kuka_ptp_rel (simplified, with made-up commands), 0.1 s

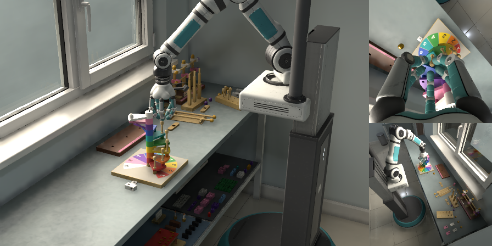R joints -36 29 108 1 42 -40, 470 302 955, -1 0 -100, 26 97 0, 25, tips 0 -22 146, 19 -6 147, 11 16 146, -12 16 146, -20 -6 147. Torso joints 725. Base. Camera -553 2126 1865, 41 -81 -41, -89 -45 0

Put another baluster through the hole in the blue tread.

PTP_REL {A1 2.05, A2 -1.73, A3 2.29, A4 0.00, A5 -0.59, A6 -1.13}
GRIP(39.7)
